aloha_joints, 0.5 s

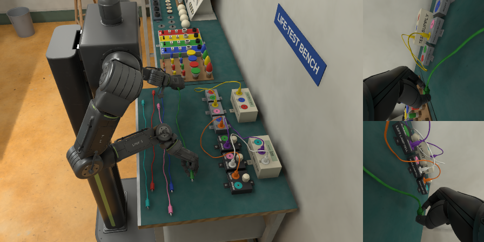R joints -35 11 -26 120 -58 -67 38, 277 -214 59, 5 -54 -84, 99 -9 11, 3, tips 13 29 104, 13 51 105, 6 38 53, -9 35 47, -18 35 43. L joints -39 23 -12 123 -43 -56 33, 284 309 59, 8 55 -83, -100 0 -10, 2, tips 13 -30 104, 14 -52 105, 5 -38 53, -8 -35 47, -18 -35 43. Torso joints 864. Base. Camera 157 -894 1050, 8 70 -71, 99 -12 0
[-0.689, 0.394, -0.204, 2.144, -0.744, -0.980, 0.576, 0.03, 0.013, -0.030, 0.104, 0.014, -0.052, 0.105, 0.005, -0.038, 0.053, -0.008, -0.035, 0.047, -0.018, -0.035, 0.043, -0.605, 0.200, -0.451, 2.103, -1.006, -1.176, 0.659, 0.03, 0.013, 0.029, 0.104, 0.013, 0.051, 0.105, 0.006, 0.038, 0.053, -0.009, 0.035, 0.047, -0.018, 0.035, 0.043, 0.864, 0.000, 0.000, 0.000]

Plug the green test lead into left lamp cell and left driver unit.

[-0.699, 0.470, -0.084, 2.283, -0.427, -0.902, 0.678, 0.00, 0.013, -0.040, 0.101, 0.015, -0.040, 0.101, 0.005, -0.038, 0.053, -0.008, -0.035, 0.048, -0.018, -0.035, 0.043, -0.574, 0.143, -0.441, 2.233, -0.865, -1.155, 0.827, 0.00, 0.013, 0.040, 0.101, 0.015, 0.040, 0.101, 0.006, 0.037, 0.053, -0.009, 0.035, 0.047, -0.018, 0.034, 0.043, 0.864, 0.000, 0.000, 0.000]
